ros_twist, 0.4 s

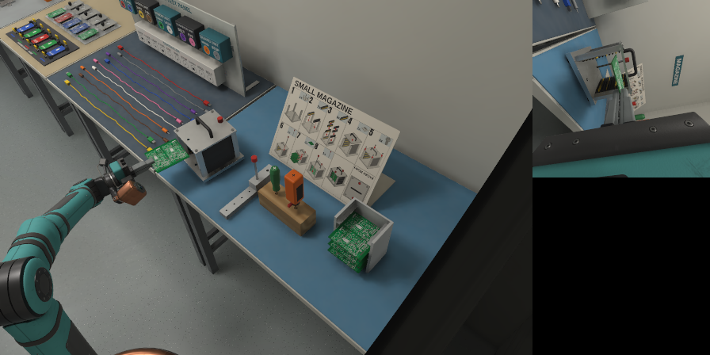R 635 362 131, 95 -32 0, 0 0 100, 0. Base. Camera 174 -600 1142, 47 45 -76, 61 -78 -8

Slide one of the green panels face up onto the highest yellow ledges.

twist: {linear: {x: 0.060, y: -0.012, z: -0.002}, angular: {x: 0.00, y: 0.00, z: -0.02}}
gripper: {position: 0.000}
cmd_vel: {linear: {x: 0.000, y: 0.000}, angular: {z: 0.000}}
